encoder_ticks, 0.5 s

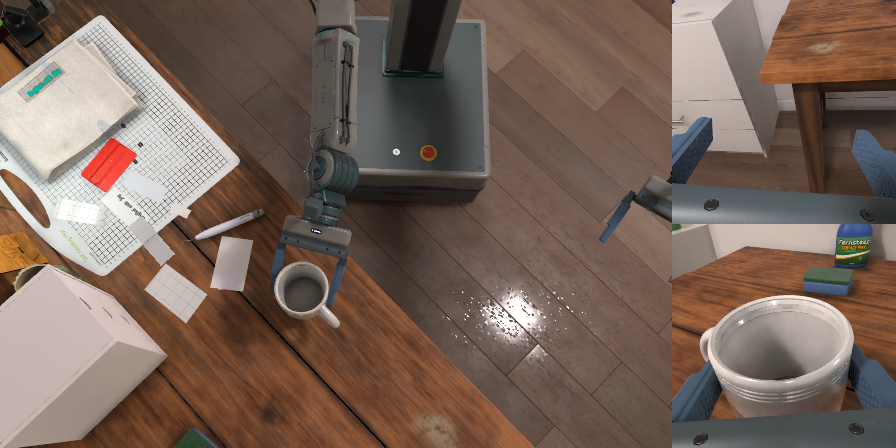R joints 8 -4 77 -51 -18 -130, 699 -251 96, 93 -21 -30, -22 -98 0, 89. L joints 2 22 90 74 -39 106, 629 300 148, 79 -50 -37, -59 -77 -24, 110. Torso joints 875. Camera 884 -184 1156, -28 -1 -96, -4 100 0
2138,2007,2921,1464,1845,571,89,2068,2299,3067,2894,1605,3260,110,875

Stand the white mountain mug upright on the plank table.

2150,2010,2836,1242,1882,805,70,2068,2299,3068,2895,1606,3259,110,875
